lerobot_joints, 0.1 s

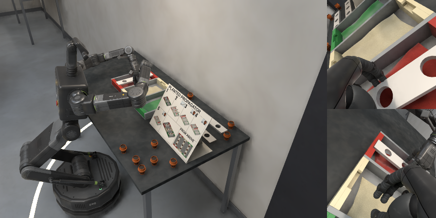R joints 107 22 -85 87 119 -68 -39, 479 34 142, 0 0 -100, -19 98 0, 16, tips 15 31 124, 24 62 125, 6 62 125, -10 40 66, -21 39 60. L joints 74 55 -51 83 104 -84 -55, 533 297 53, 0 0 -100, -20 98 0, 48, tips 15 -13 124, 24 -76 126, 6 -76 125, -10 -43 56, -22 -41 51. Torso joints 180. Base. Camera 23 -1590 1157, 30 75 -59, 93 -37 1
{"right_j1.pos": 107.2, "right_j2.pos": 22.4, "right_j3.pos": -85.0, "right_j4.pos": 86.6, "right_j5.pos": 118.6, "right_j6.pos": -68.2, "right_j7.pos": -38.8, "right_grip.pos": 17, "right_thumb_x.pos": 14.9, "right_thumb_y.pos": 30.8, "right_thumb_z.pos": 124.4, "right_index_x.pos": 23.9, "right_index_y.pos": 62.2, "right_index_z.pos": 125.4, "right_middle_x.pos": 6.4, "right_middle_y.pos": 62.2, "right_middle_z.pos": 124.9, "right_ring_x.pos": -10.0, "right_ring_y.pos": 40.4, "right_ring_z.pos": 65.9, "right_little_x.pos": -21.2, "right_little_y.pos": 38.9, "right_little_z.pos": 59.5, "left_j1.pos": 74.4, "left_j2.pos": 55.4, "left_j3.pos": -51.2, "left_j4.pos": 82.7, "left_j5.pos": 104.2, "left_j6.pos": -84.5, "left_j7.pos": -55.4, "left_grip.pos": 50, "left_thumb_x.pos": 15.1, "left_thumb_y.pos": -13.2, "left_thumb_z.pos": 124.0, "left_index_x.pos": 23.8, "left_index_y.pos": -75.9, "left_index_z.pos": 125.6, "left_middle_x.pos": 5.9, "left_middle_y.pos": -76.1, "left_middle_z.pos": 124.9, "left_ring_x.pos": -9.9, "left_ring_y.pos": -43.0, "left_ring_z.pos": 55.9, "left_little_x.pos": -21.7, "left_little_y.pos": -41.3, "left_little_z.pos": 50.7, "t1.pos": 179.9, "forward.pos": 0.0, "left.pos": 0.0, "turn_left.pos": 0.0}

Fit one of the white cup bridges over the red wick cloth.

{"right_j1.pos": 107.2, "right_j2.pos": 22.4, "right_j3.pos": -85.1, "right_j4.pos": 86.6, "right_j5.pos": 118.6, "right_j6.pos": -68.1, "right_j7.pos": -38.8, "right_grip.pos": 17, "right_thumb_x.pos": 15.0, "right_thumb_y.pos": 31.0, "right_thumb_z.pos": 124.5, "right_index_x.pos": 23.9, "right_index_y.pos": 62.2, "right_index_z.pos": 125.4, "right_middle_x.pos": 6.2, "right_middle_y.pos": 62.8, "right_middle_z.pos": 125.1, "right_ring_x.pos": -10.0, "right_ring_y.pos": 40.5, "right_ring_z.pos": 65.9, "right_little_x.pos": -20.9, "right_little_y.pos": 38.8, "right_little_z.pos": 59.6, "left_j1.pos": 74.2, "left_j2.pos": 55.4, "left_j3.pos": -51.3, "left_j4.pos": 82.6, "left_j5.pos": 104.0, "left_j6.pos": -84.2, "left_j7.pos": -55.6, "left_grip.pos": 35, "left_thumb_x.pos": 18.9, "left_thumb_y.pos": -51.2, "left_thumb_z.pos": 113.7, "left_index_x.pos": 22.0, "left_index_y.pos": -57.1, "left_index_z.pos": 121.6, "left_middle_x.pos": 5.4, "left_middle_y.pos": -57.8, "left_middle_z.pos": 119.4, "left_ring_x.pos": -10.1, "left_ring_y.pos": -43.2, "left_ring_z.pos": 55.7, "left_little_x.pos": -21.3, "left_little_y.pos": -41.3, "left_little_z.pos": 50.7, "t1.pos": 179.9, "forward.pos": 0.0, "left.pos": -0.2, "turn_left.pos": 0.0}
